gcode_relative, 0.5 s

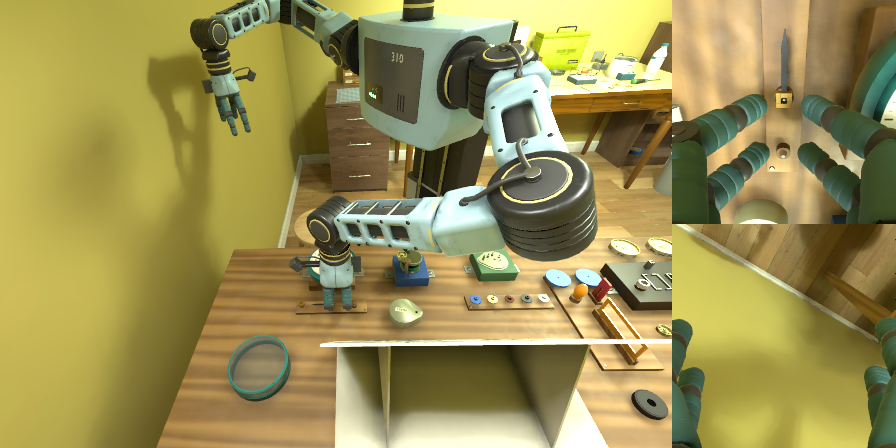R 404 -348 1118, 0 0 -100, 0 100 0, 112, tips 19 -66 131, 19 66 131, -19 66 131, -19 -66 131. L 381 197 887, 0 0 -100, -51 -86 0, 20, tips 19 18 131, 19 -18 131, -19 -18 131, -19 18 131. Base. Camera 560 572 1444, -34 -69 -64, -87 49 -6

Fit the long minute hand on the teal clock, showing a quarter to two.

T2 G91 G1 X0.2 Y-0.3 Z-7.9 A0.0 B0.0 C0.0 S17.4
T2 M100 (thumb) 0.0 -2.9 0.0
T2 M100 (index) 0.0 2.9 0.0
T2 M100 (middle) 0.0 2.5 0.0
T2 M100 (ring) 0.0 -2.6 0.0
